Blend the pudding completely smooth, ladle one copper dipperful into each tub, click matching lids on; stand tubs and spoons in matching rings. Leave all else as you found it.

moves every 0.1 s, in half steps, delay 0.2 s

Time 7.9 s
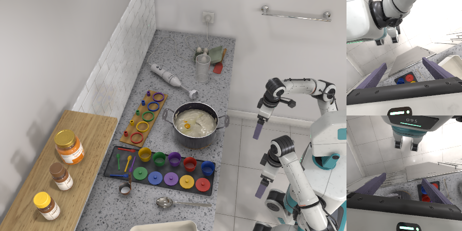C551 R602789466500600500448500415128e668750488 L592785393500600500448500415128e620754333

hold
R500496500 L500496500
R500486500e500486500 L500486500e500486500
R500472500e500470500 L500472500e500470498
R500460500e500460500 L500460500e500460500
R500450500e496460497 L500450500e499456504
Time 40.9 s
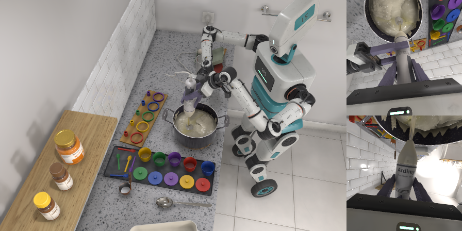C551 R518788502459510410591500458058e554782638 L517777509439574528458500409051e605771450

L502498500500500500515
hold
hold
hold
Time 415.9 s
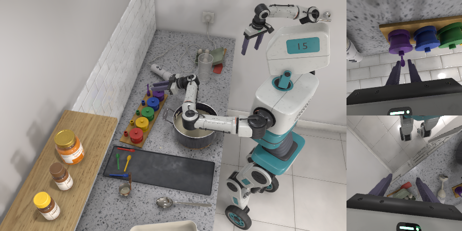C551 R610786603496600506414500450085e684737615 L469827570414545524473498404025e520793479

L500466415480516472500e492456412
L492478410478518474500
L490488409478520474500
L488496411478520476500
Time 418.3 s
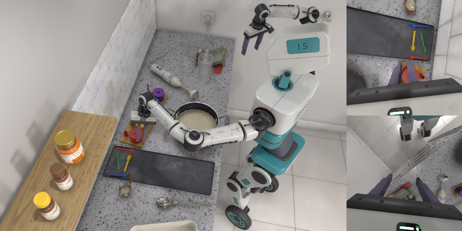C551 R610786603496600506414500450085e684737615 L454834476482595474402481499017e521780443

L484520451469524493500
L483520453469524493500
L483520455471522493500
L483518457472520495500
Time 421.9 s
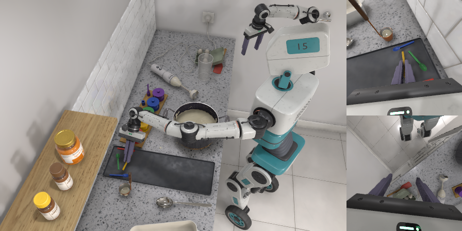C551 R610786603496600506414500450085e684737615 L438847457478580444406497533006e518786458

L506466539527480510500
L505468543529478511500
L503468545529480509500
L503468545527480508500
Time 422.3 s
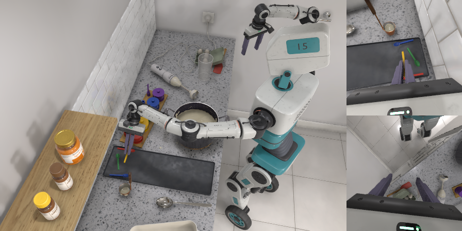C551 R610786603496600506414500450085e684737615 L439839465479588458403485518006e518781456

L501470545527480508500
L501472545529480509500
L501470545529480509500
L500470547529478509500
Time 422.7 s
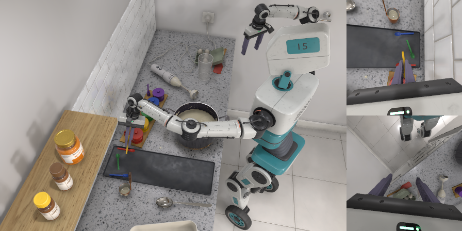C551 R610786603496600506414500450085e684737615 L439832475478594474403477499006e519778455

L500474547529478509500
L500476549529480509500
L498478548529480507500
L498478548529478507500
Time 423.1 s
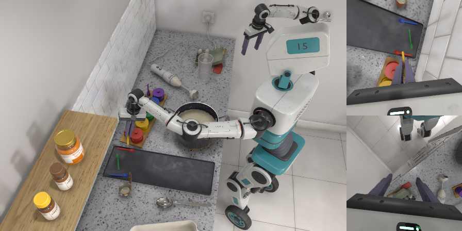C551 R610786603496600506414500450085e684737615 L440826486475596491406473478006e519777453

L499480546527478506500
L498482548527478506500
L498486550529478507500
L498492550529478507500e503504480
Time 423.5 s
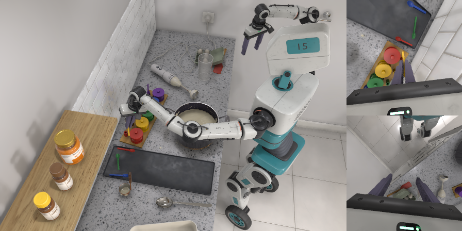C551 R610786603496600506414500450085e684737615 L439821496470595507413476457006e519777451

L498496550529478507500
L498500548527478506500
L499506546527478506500
L499512544527478506500
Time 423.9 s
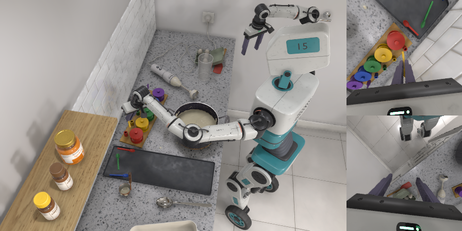C551 R610786603496600506414500450085e684737615 L439820507463590521423483438006e520779447

L499516542527476506500
L498520536527478506500
L499520532525480506500
L500516522518484503500
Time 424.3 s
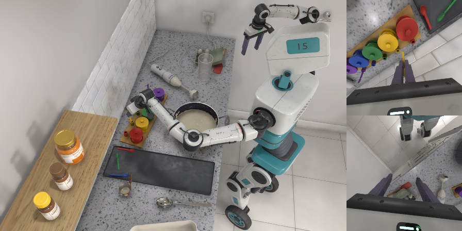C551 R610786603496600506414500450085e684737615 L439824516454583531436493423006e521784443

L502510514510492502500
L501504508506496501500
hold
hold
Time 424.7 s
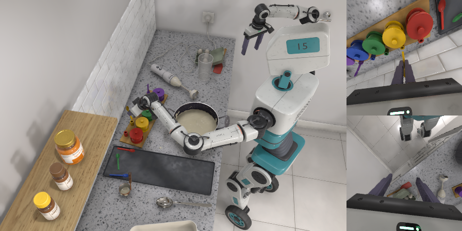C551 R610786603496600506414500450085e684737615 L439826520450579535443500418006e521786441

hold
L500510498
L500520498
L500526498
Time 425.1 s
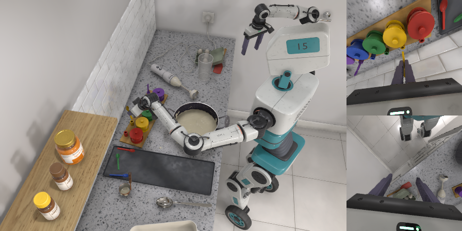C551 R610786603496600506414500450085e684737615 L439827520450579535443500418006e521786440

L498524500
L498520500
L498514502
L497508504501500504500
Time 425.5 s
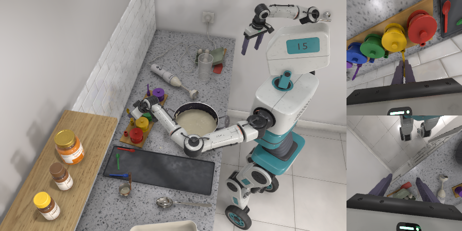C551 R610786603496600506414500450085e684737615 L438832520450579535443500418006e522788440

L498508502505500509500
L503508496510500514500
L507506493515500521500
L507512493515500521500
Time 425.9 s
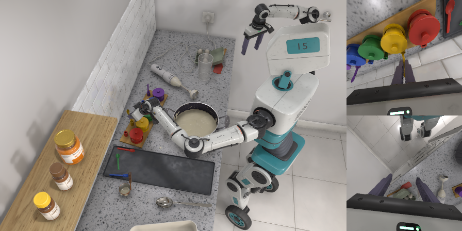C551 R611786603496600506414499450085e684737615 L439833520445574538443500418006e523789436

L507514495512502516500
L505508497507502509500
hold
L502500500
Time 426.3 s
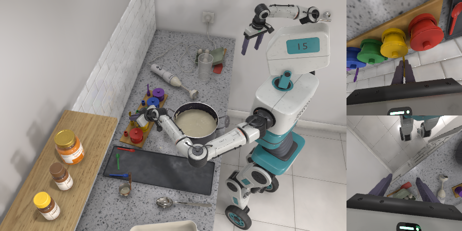C551 R610786603496600506414500450085e684737615 L440836519436563544443500418006e527791428

hold
L500502500
L500508500502500500500
L502514500502500502519
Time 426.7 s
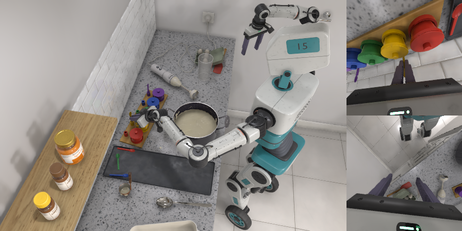C551 R610786603496600506414500450085e684737615 L440836519436563544443500418006e527791428

hold
L500504500
hold
hold
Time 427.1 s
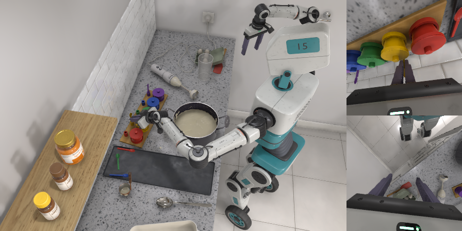C551 R610786603496600506414500450085e684737615 L440838519436562545443500418006e527791427

hold
L500498498
L507490495
L514478490
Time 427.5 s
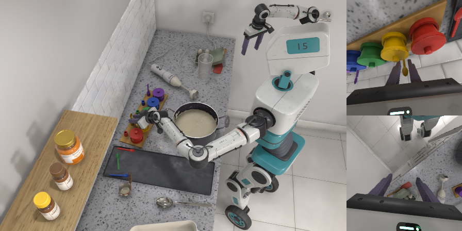C551 R610786603496600506414500450085e684737615 L440838519436562545443500418025e527791427

L523462482496502499500
L529454474492504497500
L523456473485510495500
L514462474479516494500
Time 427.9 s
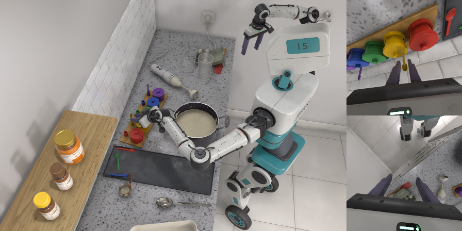C551 R610786603496600506414500450085e684737615 L445830515437564544441498419025e530789423

L508470477475520494500
L502476476470522495500
L498480477468522495500e484484522
L496482475468522495500
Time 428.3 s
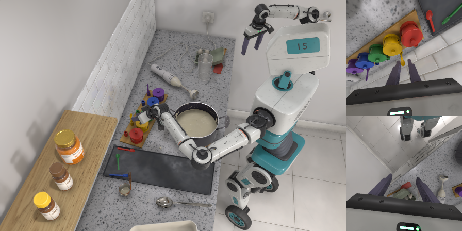C551 R610786603496600506414500450085e684737615 L447823509445574539430486430025e529786424

L493488470470522495500
L489494468470520495500
L487496466468520497500
L487500466468522497500
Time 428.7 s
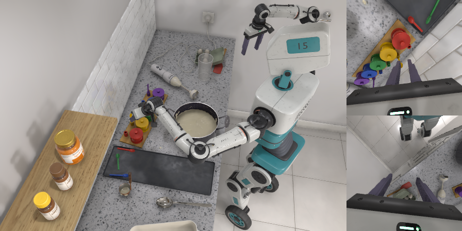C551 R610786603496600506414500450085e684737615 L445820503454584530419475447025e526783430

L485506465468522497500
L483512465468520495509
L485514465470520495500
L485518465470520497500
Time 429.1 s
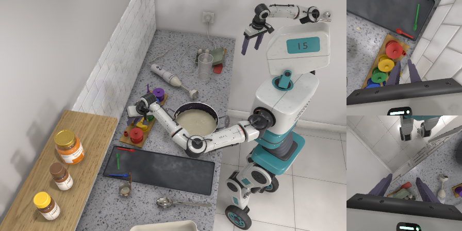C551 R610786603496600506414500450085e684737615 L442822495461591516411467468025e523781437

L485520465468520499500
L485520465468522497500
L485520465468522497500
L487520466468520497500
